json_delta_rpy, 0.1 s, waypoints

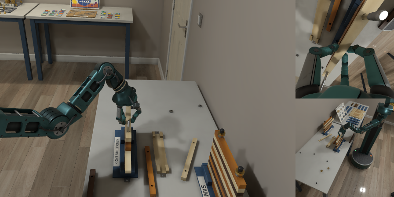R 422 -493 187, 2 -6 -100, 7 100 -6, 19, tips 0 -26 153, 12 7 149, -12 7 149. Base. Camera -559 -409 864, 85 -15 -50, -14 -99 6

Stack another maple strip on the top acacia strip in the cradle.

{"arm": {"position": {"x": 0.0, "y": -0.6, "z": -17.1}, "rotation": {"roll": -0.1, "pitch": -0.1, "yaw": 0.0}, "grip": 0.03, "thumb": {"thumb_x": 0.0, "thumb_y": 17.5, "thumb_z": -7.3}, "index": {"index_x": -9.7, "index_y": -5.1, "index_z": -5.1}, "middle": {"middle_x": 10.2, "middle_y": -6.0, "middle_z": -5.8}}, "base": {"forward": -0.1, "left": 0.0, "turn_left": 0.0}}
